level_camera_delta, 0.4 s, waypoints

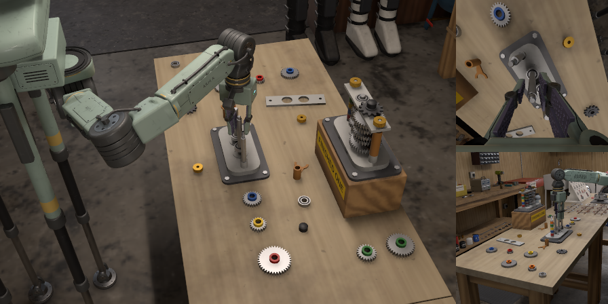R -9 934 1118, 0 100 0, -94 0 34, 26. Base. Camera 1054, -3 68 74, 100 4 0

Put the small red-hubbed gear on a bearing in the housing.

R503438518500500500516 B500500500
